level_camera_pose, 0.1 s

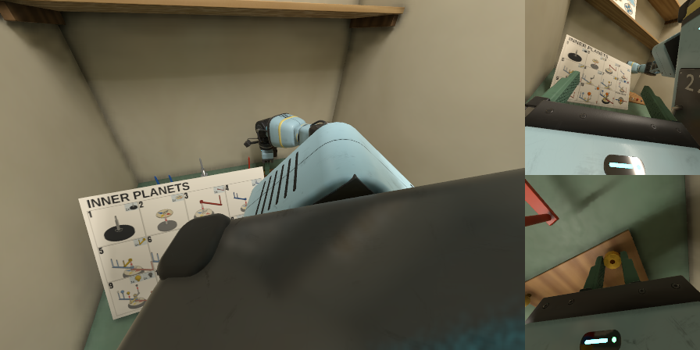R 20 510 728, 2 100 0, -7 0 100, 29. L -183 371 -52, 2 -29 96, 98 -18 -7, 110. Base. Head -80 37. Camera 551, 0 60 80, 100 0 0
R505627432502600500493500600029 L454593237502471596598482493110 B500500500 E500500

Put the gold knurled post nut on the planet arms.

R505616432503600499492501600000
